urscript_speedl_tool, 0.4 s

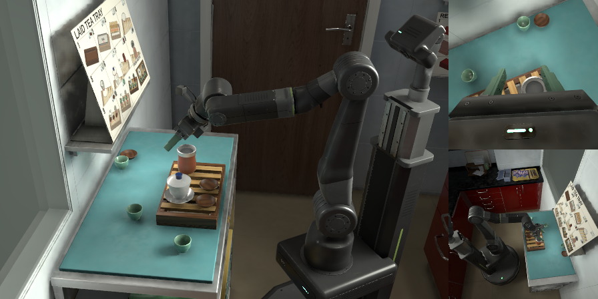R -132 762 1284, -57 79 21, 38 3 93, 66. Base. Camera 927, 1 52 85, 100 -2 0

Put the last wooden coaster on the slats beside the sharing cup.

speedl(in_tool([0.164, 0.042, 0.160, 0.23, 0.10, -0.32]), a=5)
rq_move(103)
set_base([0.000, 0.000, 0.000])
